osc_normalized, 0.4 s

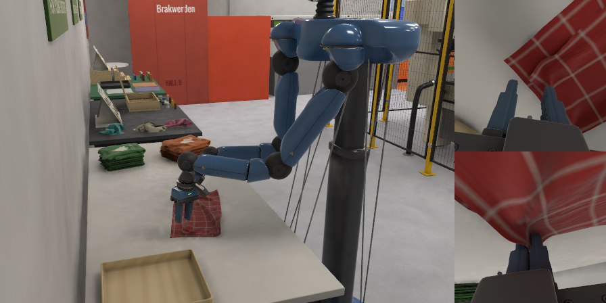R 511 -336 24, 55 -25 -80, 42 91 0, 6. L 577 24 72, 11 -5 -99, -89 -45 -8, 32. Base. Camera 830 1440 800, -27 -91 -31, -96 29 0

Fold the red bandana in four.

[0.000, 0.000, 0.000, 0.000, 0.000, 0.000, 0.85, -0.014, -0.041, -0.059, 0.141, -0.013, -0.433, 0.32, 0.000, 0.000, 0.000]
